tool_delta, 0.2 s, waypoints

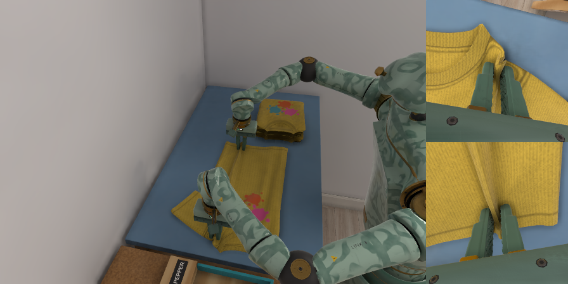R 89 799 960, 2 100 4, -97 1 24, 11. L -17 799 553, -1 100 -4, -97 0 25, 11. Base. Camera 1614, -2 63 78, 100 3 0

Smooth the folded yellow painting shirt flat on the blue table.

R500500505501500500497 L501500504500501500497 B500500500
